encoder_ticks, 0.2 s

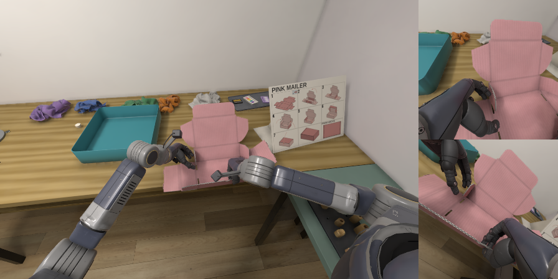R joints 58 63 -101 116 28 -75 65, 459 -172 43, 1 0 -100, 100 -3 1, 0, tips 14 38 123, 24 50 125, 6 51 124, -10 43 56, -22 42 51. L joints 20 42 -53 84 38 -65 57, 562 -23 64, -10 -62 -78, -98 -5 17, 55, tips 15 -12 124, 23 -82 125, 7 -81 125, -10 -40 66, -21 -39 59. Torso joints 537. Base. Head -10 43. Camera 114 -16 603, 71 -13 -69, -18 -98 0
2713,2765,904,3370,2365,1189,2784,0,14,38,123,24,50,125,6,51,124,-10,43,56,-22,42,51,2275,2521,1440,3009,2477,1306,2691,55,15,-12,124,23,-82,125,7,-81,125,-10,-40,66,-21,-39,59,537,0,0,2048,1930,2542

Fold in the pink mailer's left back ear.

2711,2766,907,3368,2372,1189,2781,0,19,71,106,18,32,115,4,33,112,-10,42,56,-22,42,51,2230,2539,1439,2973,2467,1327,2719,55,15,-12,125,24,-81,125,7,-82,125,-10,-40,66,-21,-39,59,537,0,0,2048,1929,2542
